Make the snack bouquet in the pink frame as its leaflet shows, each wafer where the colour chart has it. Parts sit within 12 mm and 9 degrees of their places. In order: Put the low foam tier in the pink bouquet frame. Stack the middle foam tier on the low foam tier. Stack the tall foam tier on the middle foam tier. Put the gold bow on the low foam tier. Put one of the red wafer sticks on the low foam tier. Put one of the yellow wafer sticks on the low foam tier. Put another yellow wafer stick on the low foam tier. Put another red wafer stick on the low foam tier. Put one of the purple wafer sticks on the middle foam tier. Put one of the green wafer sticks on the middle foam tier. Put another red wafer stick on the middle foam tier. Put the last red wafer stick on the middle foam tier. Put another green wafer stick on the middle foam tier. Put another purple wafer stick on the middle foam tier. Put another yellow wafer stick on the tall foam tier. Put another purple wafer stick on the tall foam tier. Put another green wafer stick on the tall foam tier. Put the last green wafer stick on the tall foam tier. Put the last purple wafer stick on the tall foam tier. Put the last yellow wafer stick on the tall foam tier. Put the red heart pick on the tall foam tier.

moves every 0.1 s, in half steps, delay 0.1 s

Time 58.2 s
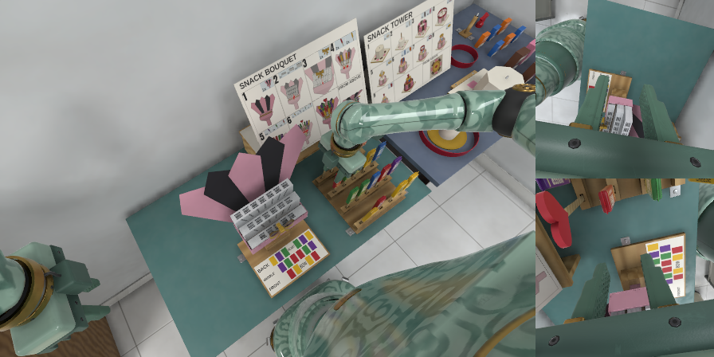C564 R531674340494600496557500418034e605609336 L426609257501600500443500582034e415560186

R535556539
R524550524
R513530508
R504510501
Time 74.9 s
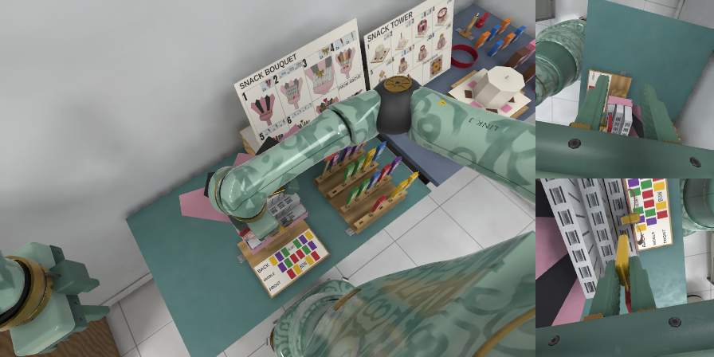C564 R484655300509599508559501419011e543593329 L426610257501600500443500582034e415560186

hold
R503498501
hold
R500498500
hold
R500498500500500500511
hold
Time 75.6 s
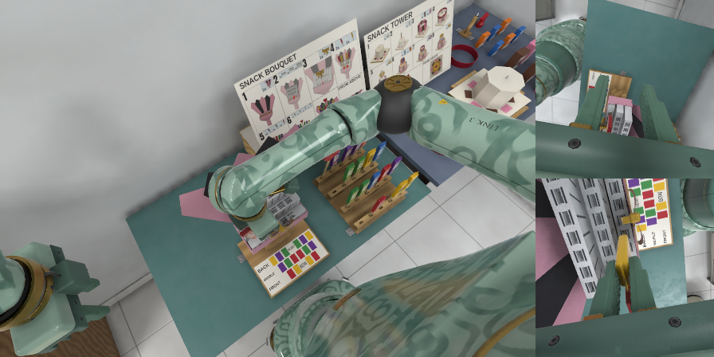C564 R484655300509599508559501419011e543593329 L426610257501600500443500582034e415560186

R502500499
hold
hold
hold
R499470498
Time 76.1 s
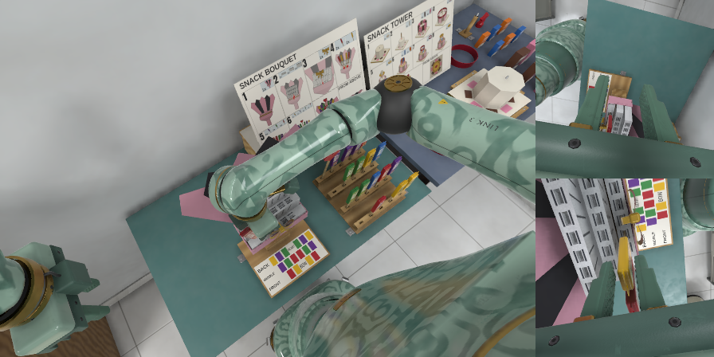C564 R484655300509599508559501419022e543593329 L426610257501600500443500582034e415560186

R503446501
R528462523498500501500
R559496546e568506543
R576520562497500503500
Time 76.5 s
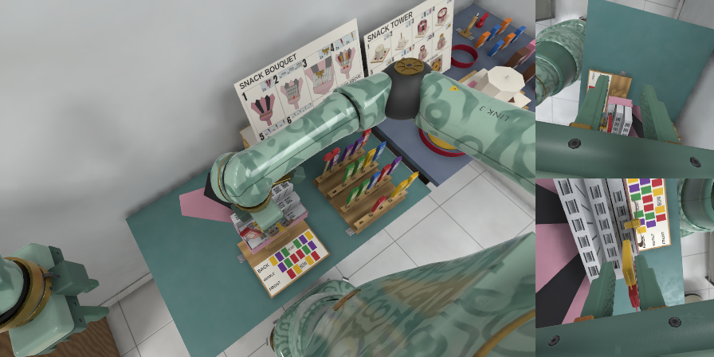C564 R488648303509599507559501419022e545588332 L426610257501600501443500582034e415560186

R582532566497500503512
R581536565499502503500
R581536563499502503500
R578536561499500503500
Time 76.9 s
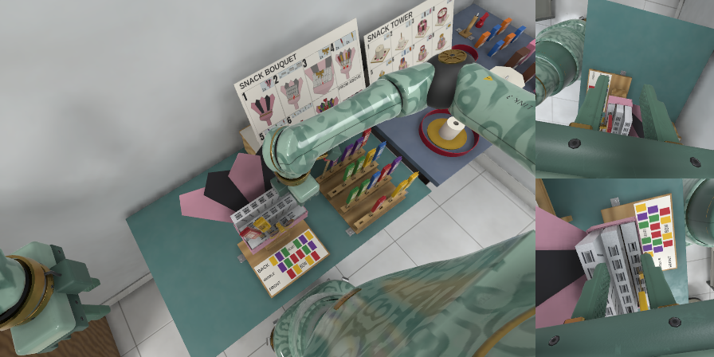C564 R505655318506600505558501419034e566593341 L426610257501600500443500582034e415560186

R579536563499500503500
R581536565499500503500
R579534563499500503500e595516495
R579536563499500503500
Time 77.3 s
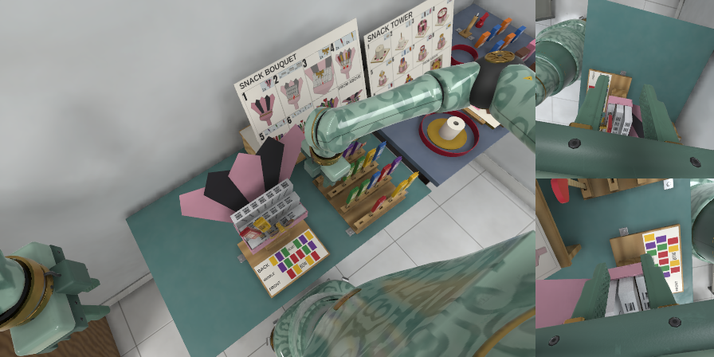C564 R522663332504600504558501419034e588597344 L426610257501600500443500582034e415560186

R579536563499500503500
R579534565499502503500
R579534565499502503500
R579534563499500503500
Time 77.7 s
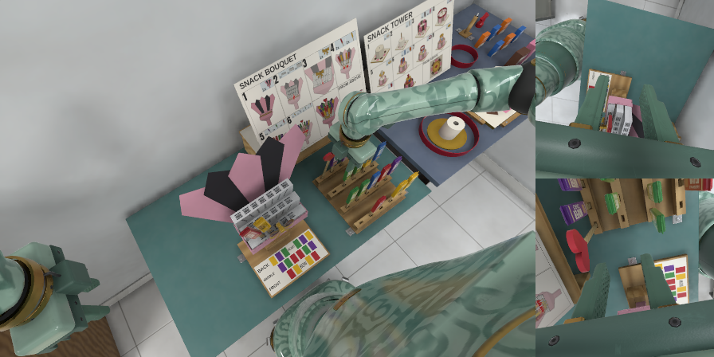C564 R539671346502600502558501418034e607598341 L426609257501600501443500582034e415560186

R579536563499500503500
R578538561499500503500
R574542556
R561540546501500502500
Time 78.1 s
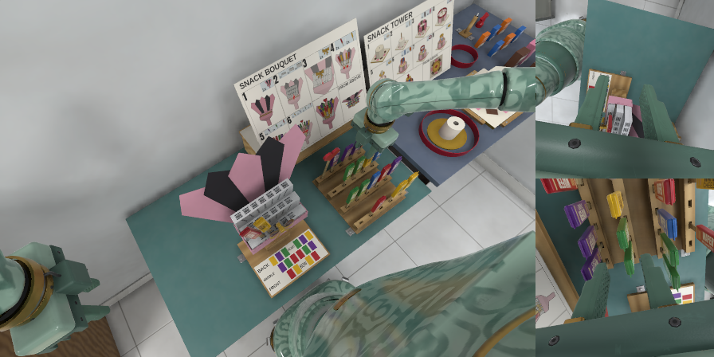C564 R555678359501600501558500418034e619597337 L426609257501600500443500582034e415560186

R544536532
R524522517
hold
hold
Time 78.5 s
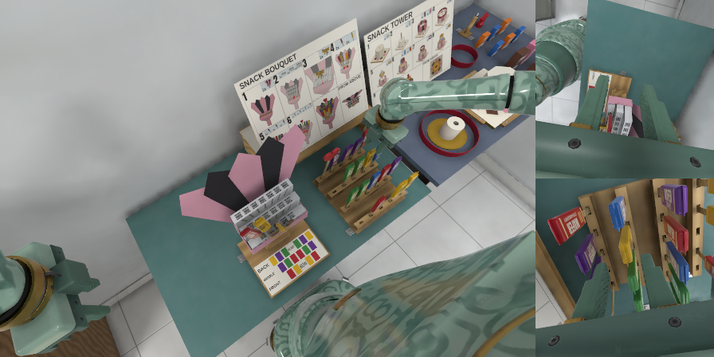C564 R565686366500600500558500418034e622599335 L426609257501600500443500582034e415560186

hold
hold
hold
R502514499500500500497
R504528499500500500496
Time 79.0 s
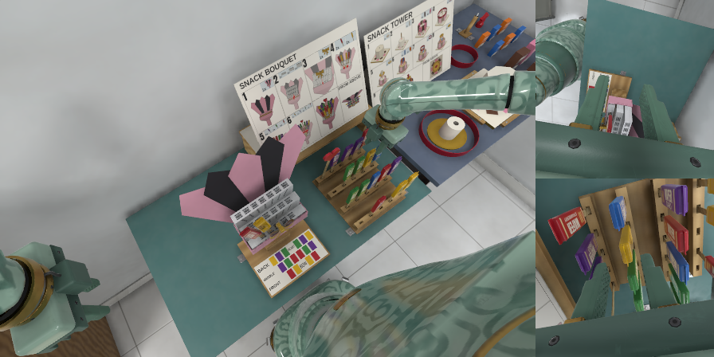C564 R564686366500600501558501418034e622598335 L426609257501600500443500582034e415560186

R503538497
R505538496500500500497
R506532494
R506522492503500501497
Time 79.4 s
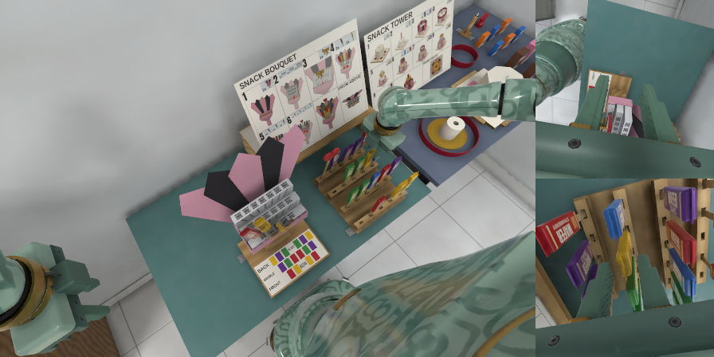C564 R565692366500600500558500418027e620602335 L426609257501600500443500582034e415560186

R505512494
R501502497500500500497
hold
R500498500500500500497
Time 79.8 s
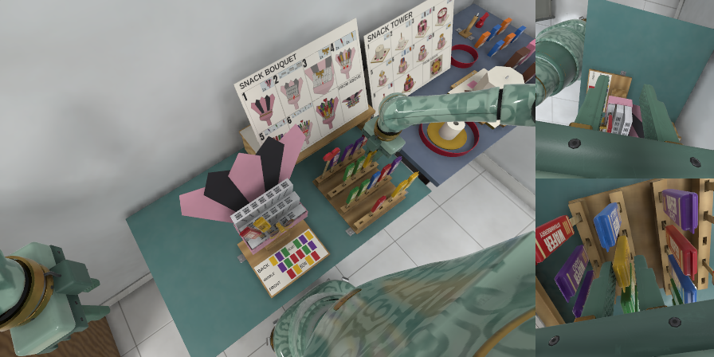C564 R566696365499600501558501418021e620603334 L426609257501600500443500582034e415560186

hold
R500500500500500500497
hold
R500500500500500500497
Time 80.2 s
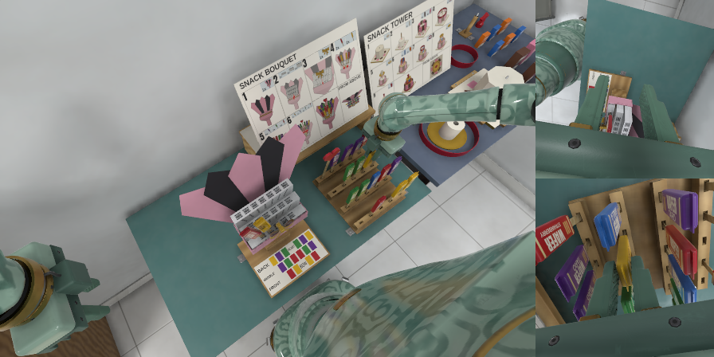C564 R566696365500600501558501418015e620603334 L426609257501600500443500582034e415560186

hold
R500498500500500500497
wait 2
R499500498500500500496
R499500498500500500509
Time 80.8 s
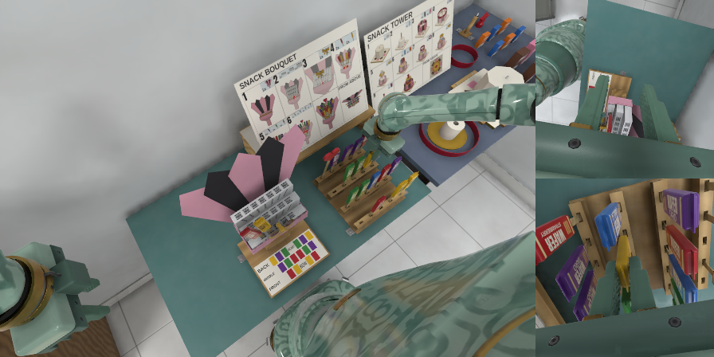C564 R566696365500600501558501418011e620603334 L426609257501600500443500582034e415560186

hold
hold
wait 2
R502472499
R502444499
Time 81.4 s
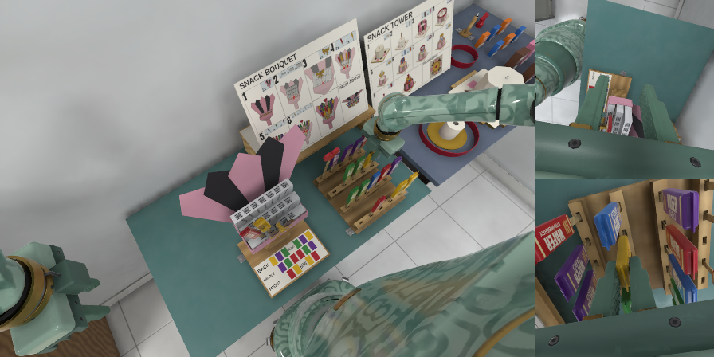C564 R566696365500600501558501418012e620603334 L426609257501600500443500582034e415560186

R507422489
R509412476
R504412459
R493418445
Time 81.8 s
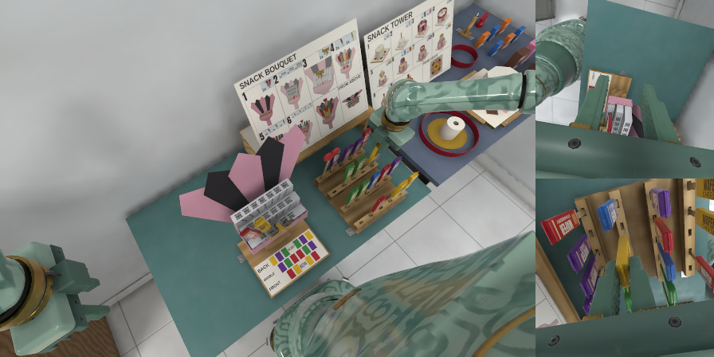C564 R567681363499600502558502418012e627595334 L426610257501600500443500582034e415560186

R467428441
R441436445
R429440449497500499500
R427442450
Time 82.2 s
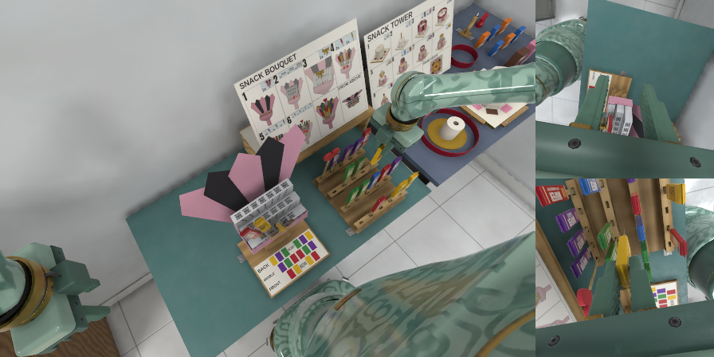C564 R562666352499600502558502418012e629590335 L426609257501600500443500582034e415560186

R427444450498498501500e446494530
R427444448
R423448449495500504500
R417454451494500506500
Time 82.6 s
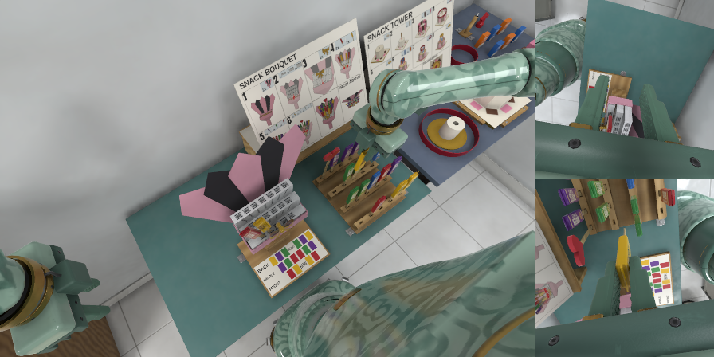C564 R547654341499600501558501419012e617589341 L426609257501600500443500582034e415560186

R411460451494500508500
R411466451493500511500
R410474449493500511500
R410482447494500508500
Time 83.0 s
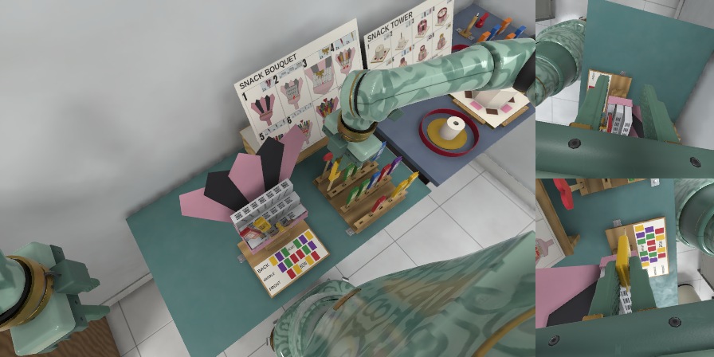C564 R526643329494600496558501419012e600589346 L426610257501600500443500582034e415560186

R414494446
R420504446499500503500
R432506452
R451506465
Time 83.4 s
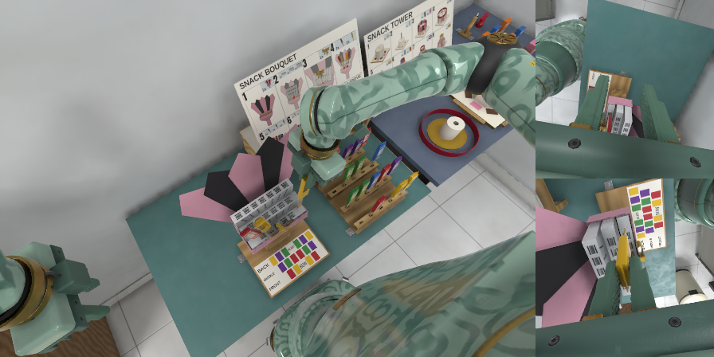C564 R509641318491599494558500419012e580590345 L426610257501600500443500582034e415560186

R476504483
hold
hold
hold
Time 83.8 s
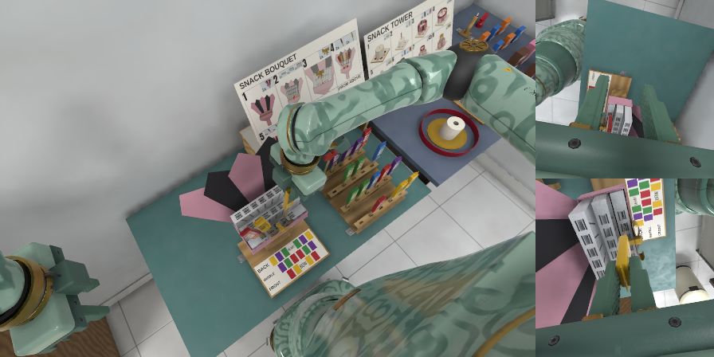C564 R500642312490599494558500419012e572591344 L426610257501600500443500582034e415560186

R499508498
R499516498501498502500
R499522498
R499526498e501526491
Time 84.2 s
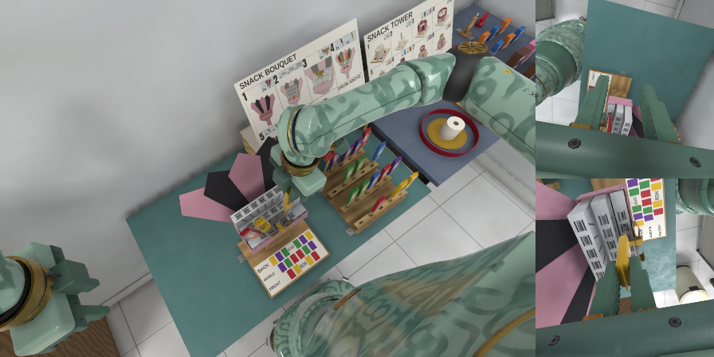C564 R500644312490599494559501419012e573592344 L426610257501600500443500582034e415560186

R497532499
R497536497
R499534496
R499526498
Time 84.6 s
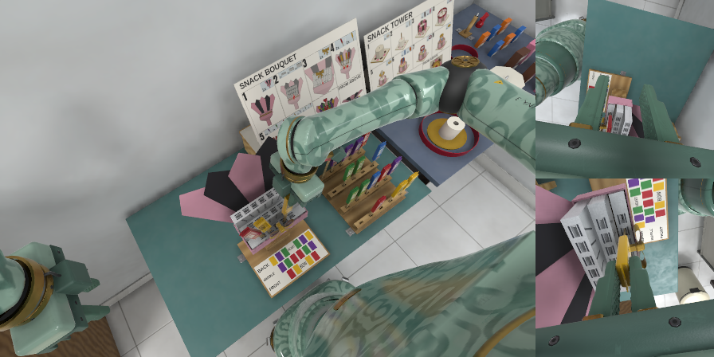C564 R499651311489599493559501419012e573598342 L426610257501600500443500582034e415560186

R499514498
hold
R500500500
hold
hold
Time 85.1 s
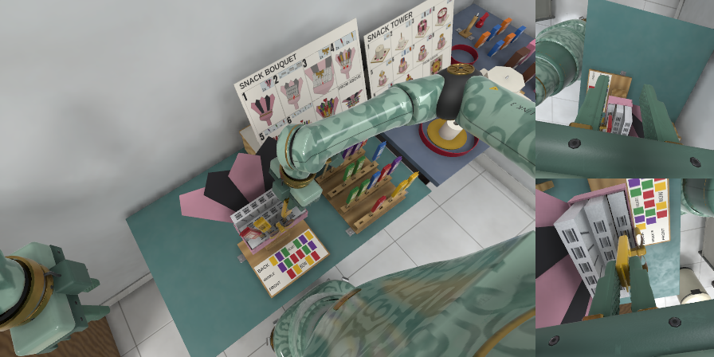C564 R499655311489599494559501419012e573600341 L426610257501600500443500582034e415560186

R502500499500500500510
hold
hold
R500498500
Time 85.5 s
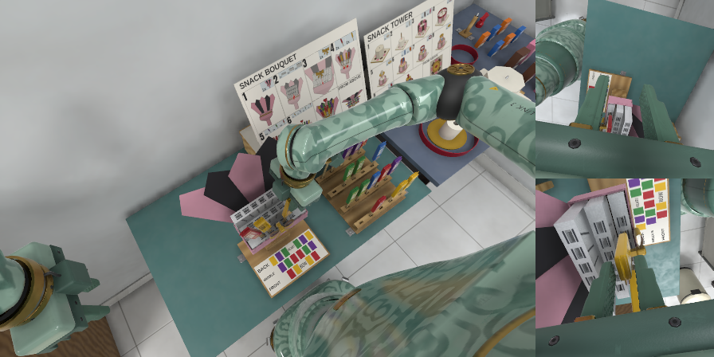C564 R499655311489599493559501419022e573600341 L426610257501600500443500582034e415560186

hold
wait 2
R504470501
R516446503
R547470510501500497500
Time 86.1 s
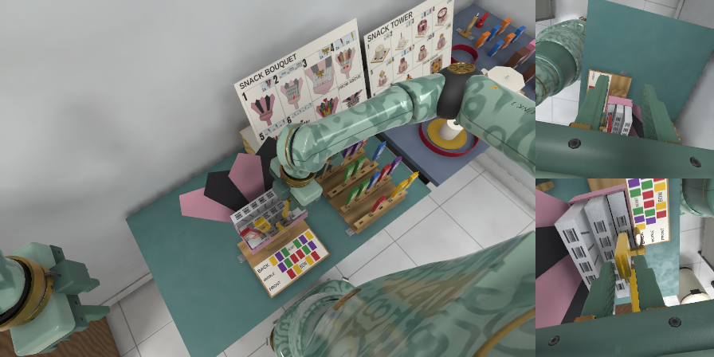C564 R499654311489599493559501419022e573598341 L426610257501600500443500582034e415560186

R580512515503500495500
R597540515503502495500
R597552515503502495512
R595556516503500495500
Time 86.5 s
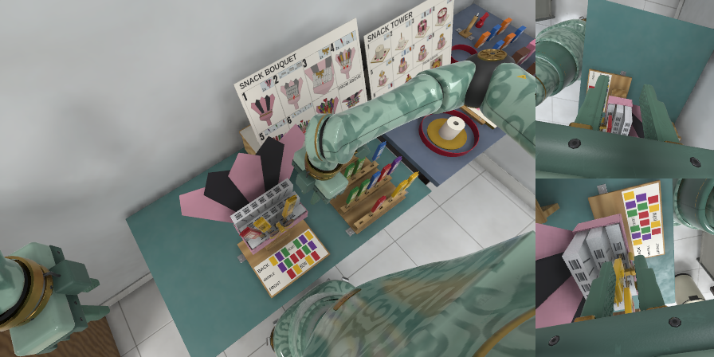C564 R514653314491600495558501419022e586596344 L426610257501600500443500582034e415560186

R595556516503500495500
R597556514505500494500
R597554514505500494500
R595554516503502495500
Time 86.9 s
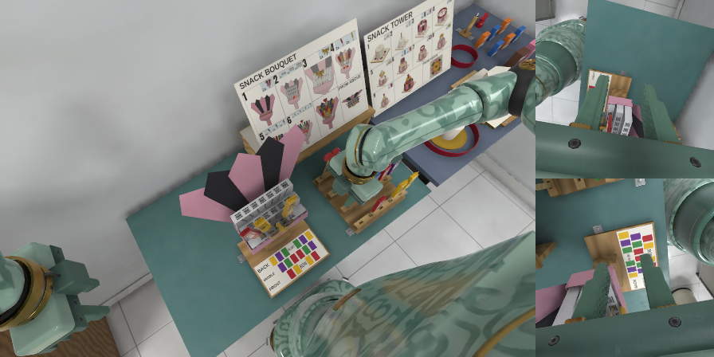C564 R535665318495600498558501419034e606600341 L426610257501600500443500582034e415560186

R595554516503502495500
R594556519503500495500
R587556523503500495500
R569550526
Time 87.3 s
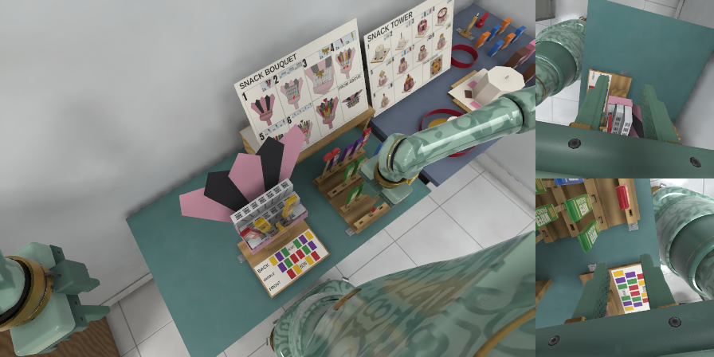C564 R556677322498600500558501418034e624599334 L426609257501600500443500582034e415560186

R548540525
R524522516
R508506504
R500500500502500499500
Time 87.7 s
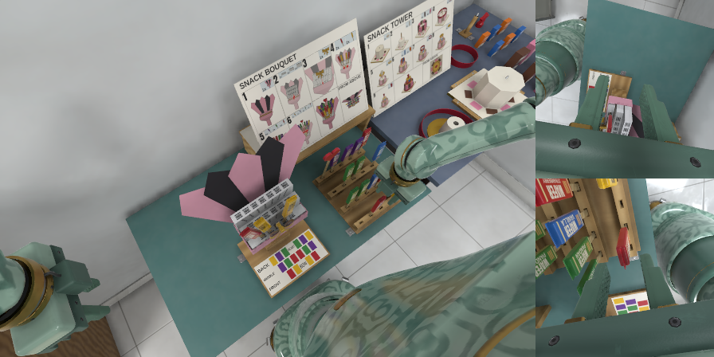C564 R567686327500600500558500418034e631597331 L426609257501600500443500582034e415560186

hold
hold
hold
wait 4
R497514499500500500497
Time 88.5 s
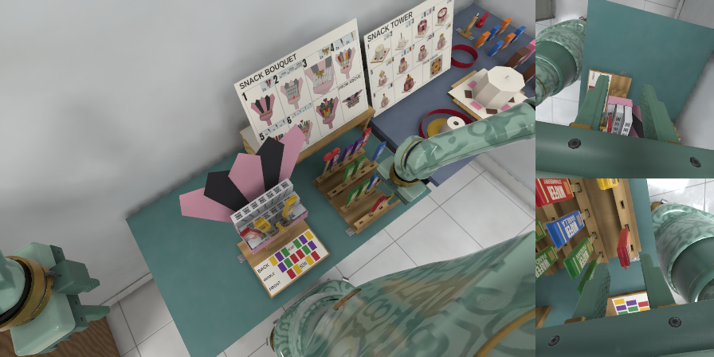C564 R567686327500600501558501418034e631597331 L426609257501600500443500582034e415560186

R496528499
R497536499500500500497
R499538498
R503532495500500500497
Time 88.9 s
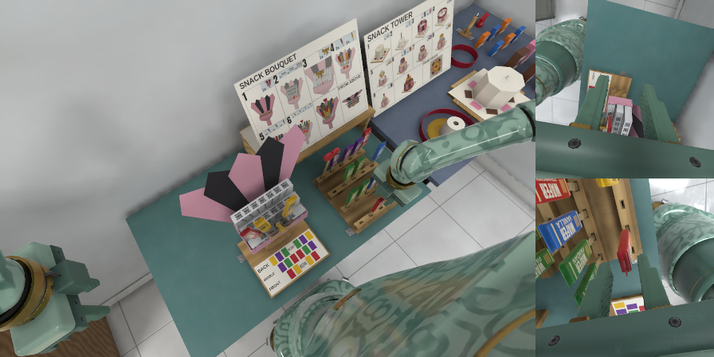C564 R566691327500600501558501418028e629600331 L426610257501600500443500582034e415560186

R504520492
R505510494500500500497
hold
R500500500500500500497
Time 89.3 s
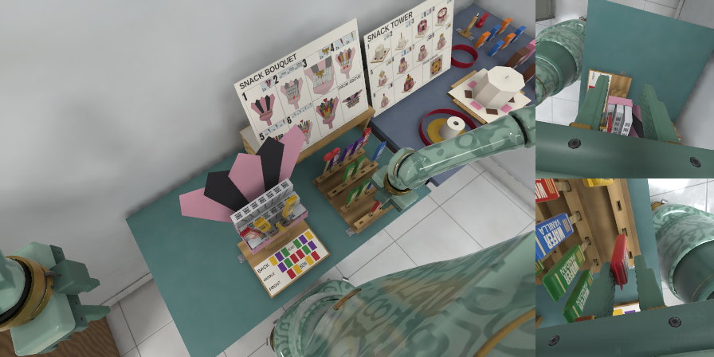C564 R566697326500600501558500418022e628603330 L426609257501600500443500582034e415560186

hold
R500500500500500500497
hold
R500498500500500500497
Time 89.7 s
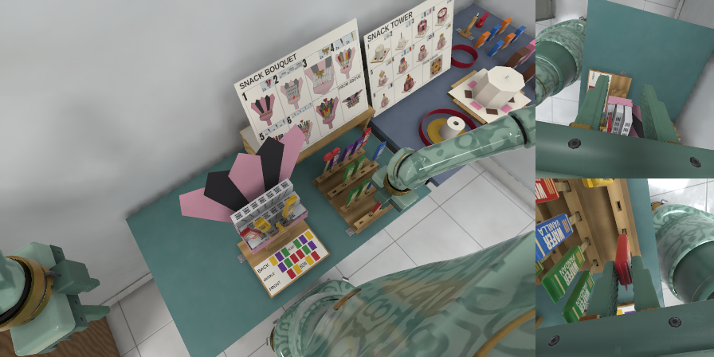C564 R566697326500600500558500418016e628603330 L426609257501600500443500582034e415560186

hold
R502500499500500500497
R502500499
hold
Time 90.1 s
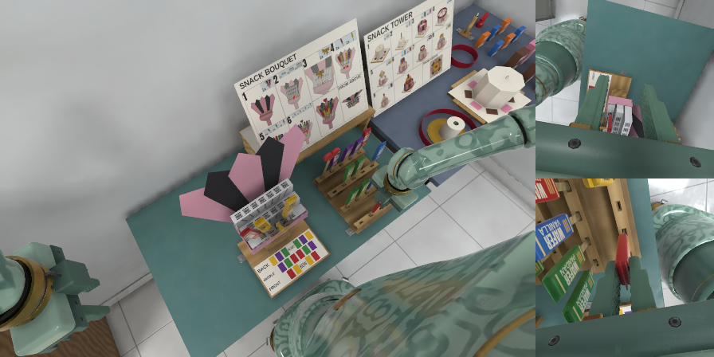C564 R566697326500600500558500418011e628603330 L426609257501600500443500582034e415560186

hold
hold
R500472500502500499496
R496442499503500501509
R479420498499500503500
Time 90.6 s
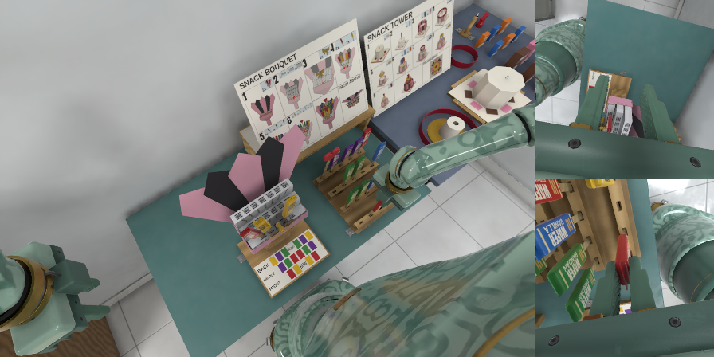C564 R566692326500600501558501418011e628602330 L426610257501600500443500582034e415560186

R458412501495500506500
R437414501494500508500
R421420502492500509500
R417422503492500509500
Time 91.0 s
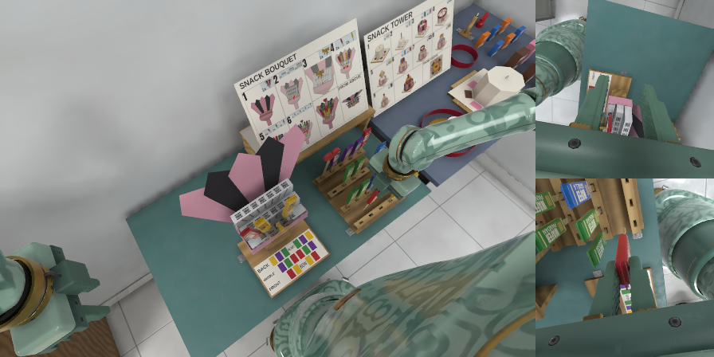C564 R556674326495600499557502418012e628596333 L426609257501600500443500582034e415560186

R415420502493498511500
R416422501491498511500
R416422501491500511500
R416424501493500511500
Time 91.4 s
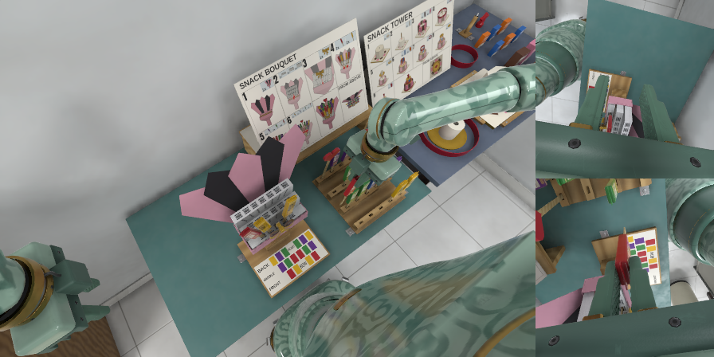C564 R540659326489599493558501419012e618594339 L426610257501600500443500582034e415560186

R415430496493500511500
R409446483495500510500
R409466470496498508500
R424486465
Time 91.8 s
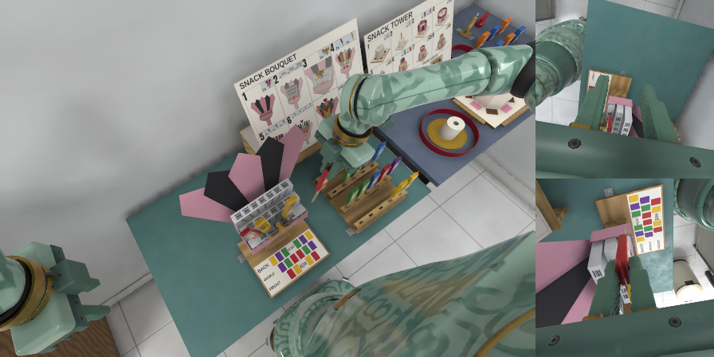C564 R521645325482598488558501419012e603591344 L426609257501600500443500582034e415560186

R445502467499500503500
R472504479
R494502494
hold
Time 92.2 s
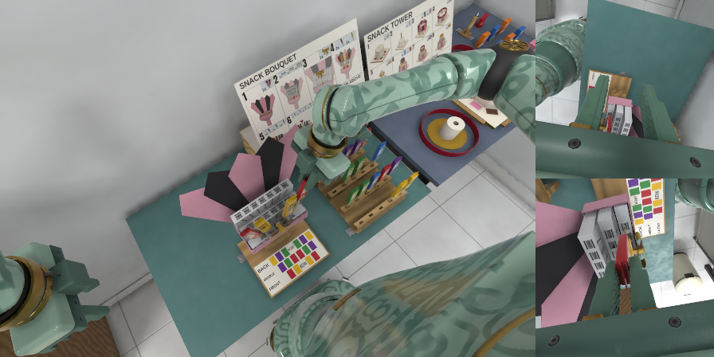C564 R508643318480597487559501419012e589593345 L426610257501600500443500582034e415560186

hold
hold
hold
R497506497
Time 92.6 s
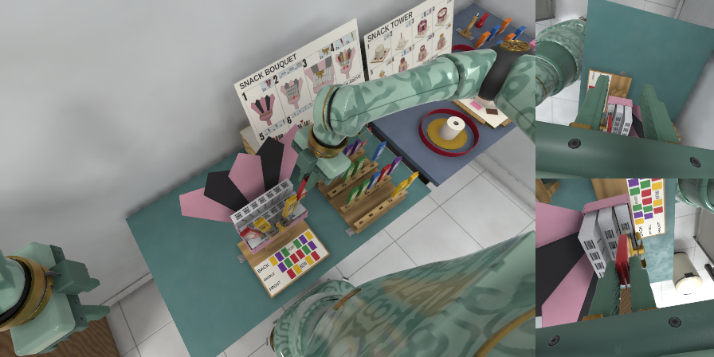C564 R509643318480597487559501419012e590593345 L426610257501600500443500582034e415560186

R496516493501500497500
R494522494
R494524495
R494530495
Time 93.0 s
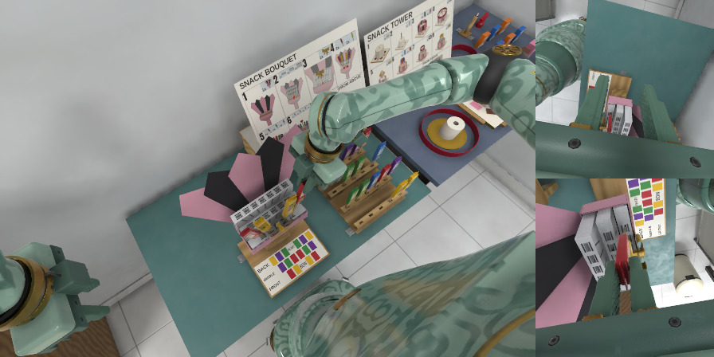C564 R508646317481597487558501419012e588594345 L426610257501600500443500582034e415560186

R496534495
R494532495
R494526494
R497514497
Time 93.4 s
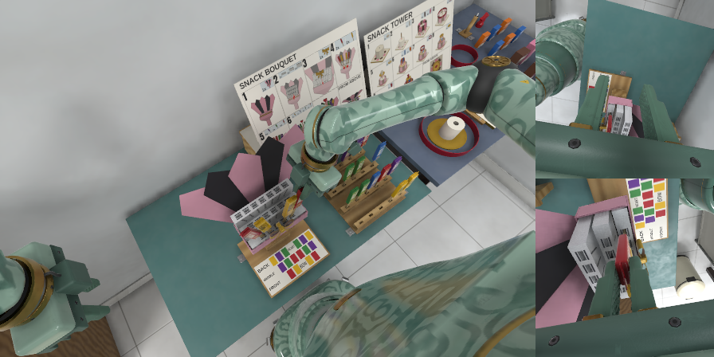C564 R506654316481597487559501419012e587599343 L426609257501600500443500582034e415560186

hold
R502500499
hold
hold
hold
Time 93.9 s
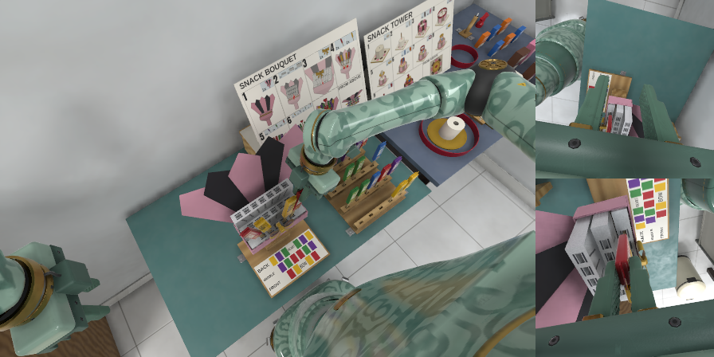C564 R506656316481597487559501419012e586600342 L426609257501600500443500582034e415560186

R500498500500500500510
hold
hold
hold
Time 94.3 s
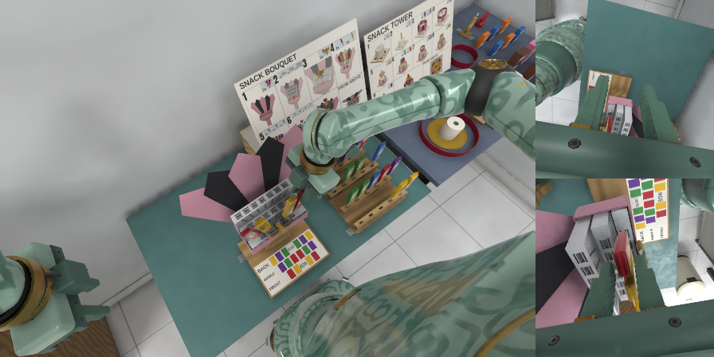C564 R506655316481597487559501419022e586600342 L426610257501600500443500582034e415560186

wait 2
R506474505
R514450512
R530452535
R543468558501500497500
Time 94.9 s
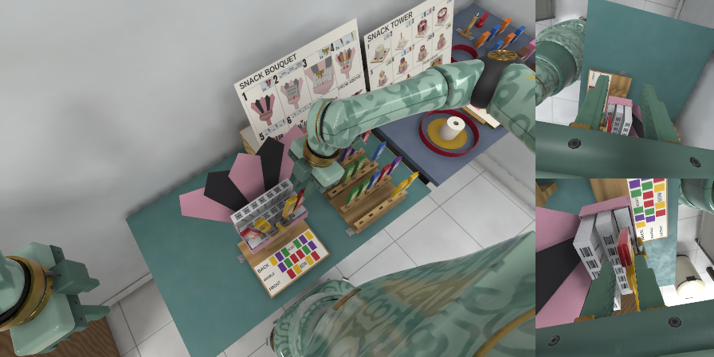C564 R507650317481597487559501419022e588596344 L426610257501600500443500582034e415560186

R551486576
R554498584503502495512
R556504585
R554504586503500497500
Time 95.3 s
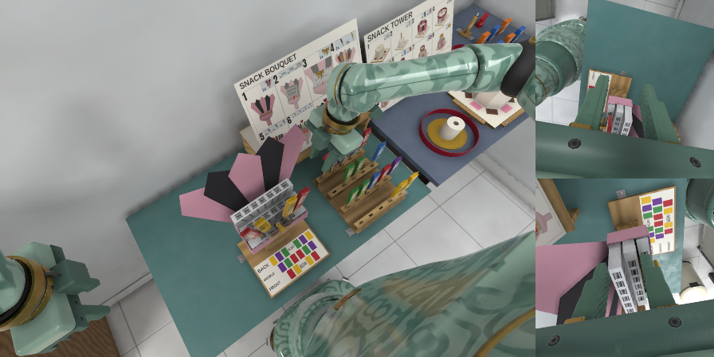C564 R519646335483598489558501419034e599591345 L426609257501600500443500582034e415560186

R554504586503500497500
R556506585503500497500
R556510583503502497500
R553520580503502497500
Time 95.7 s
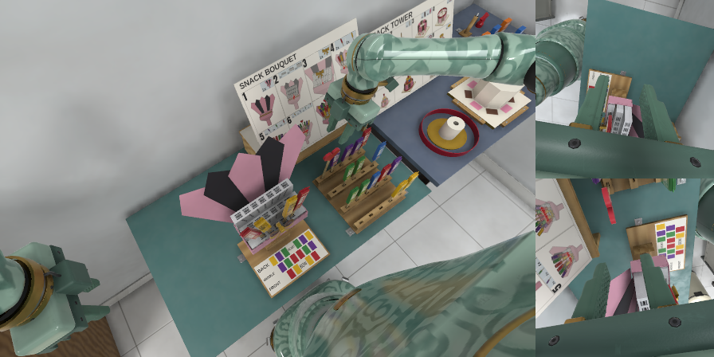C564 R531648354485598490558501419034e609589344 L426609257501600500443500582034e415560186

R543542570503500497500
R534566554503500497500
R520584531
R508596512
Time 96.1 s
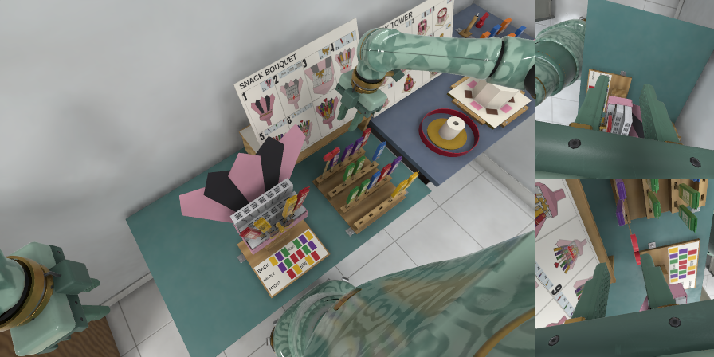C564 R540659368487599492558500418034e612592342 L426609257501600500443500582034e415560186

R503600501
R500596500
R499580498
R499560496502500499500
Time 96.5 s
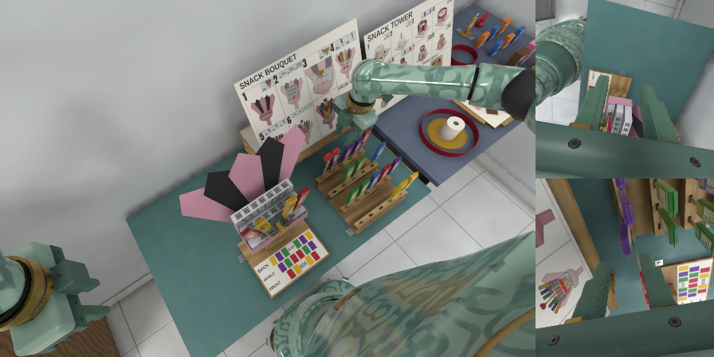C564 R540680369488599491558500418034e608601340 L426609257501600500443500582034e415560186

R497534499
hold
R499500498
hold
